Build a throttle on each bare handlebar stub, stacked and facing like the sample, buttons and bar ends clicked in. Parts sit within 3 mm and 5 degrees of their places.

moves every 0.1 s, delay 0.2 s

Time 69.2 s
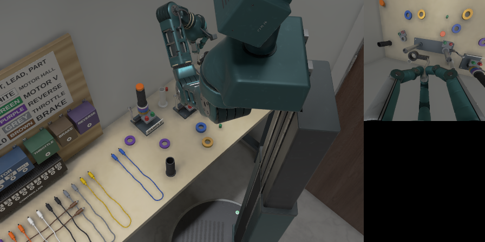C555 R516754515517597516409522466003t500490652i510506652m493504651e508736446

R502498500
hold
hold
R500500500
Ri480487486m518489487
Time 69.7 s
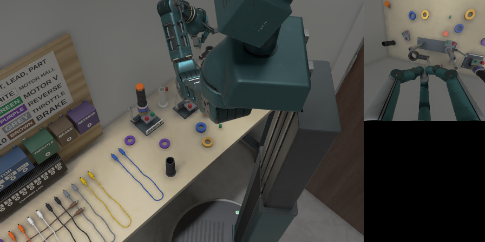C555 R518751517518597517409523466003t500490652i510506652m493504651e509734448

Ri480487486
Ri480487486
Ri480487486
Ri480487486
R502500500i480487485
R504500502i480487485
R510501505499500501500i480487485
R515503507498500501500i480487486
R515506508i480487486
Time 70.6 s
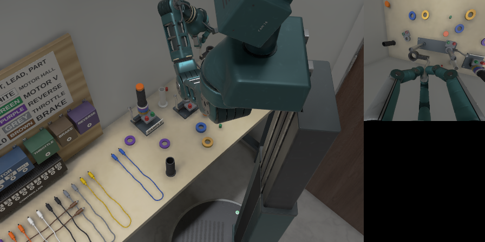C555 R518751517518597517409523466003t500490652i510506652m493504651e509734448

R512509507499501500500i480487486
R507509503i480487485
R502509500i480487485
R499510499i480487485
R499512500i480487486
